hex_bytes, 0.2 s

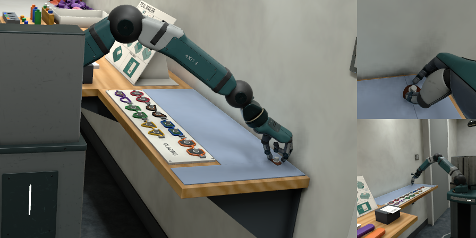R 355 635 1583, 14 94 30, 94 -4 -33, 12, tips 14 28 124, 15 66 125, 7 44 67. Base. Camera 653, 4 33 94, 99 -11 0

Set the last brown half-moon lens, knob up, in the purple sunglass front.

8038017F5800800800E1B8008008008008008008017E981A800800800
